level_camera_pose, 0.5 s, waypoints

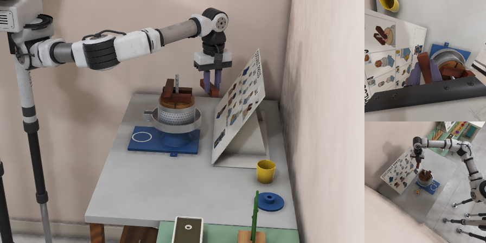R 106 719 1590, 1 100 0, -94 1 -35, 23. Base. Camera 961, 1 47 88, 100 -2 0
R527680647501600500406501465023 B500500500

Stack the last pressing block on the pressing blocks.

R508678659500600500400500508000
